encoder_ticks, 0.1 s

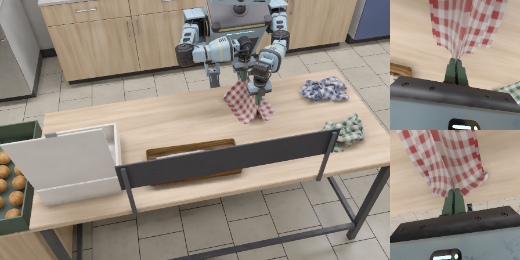R joints 127 23 -85 113 95 -94 89, 428 -50 134, 6 1 -100, 3 -100 0, 2. L joints 128 -12 -92 30 97 -95 -136, 632 -34 135, -1 0 -100, -3 100 0, 2. Torso joints 363. Base. Camera 1966 -582 1386, -69 11 -71, 19 98 -3
3491,2315,1079,3336,3127,977,3056,2,3501,1907,1001,2391,3153,970,503,2,363,0,0,2048

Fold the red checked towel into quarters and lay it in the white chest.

3483,2313,1073,3336,3118,983,3056,0,3494,1910,1000,2398,3149,977,507,2,363,0,0,2048
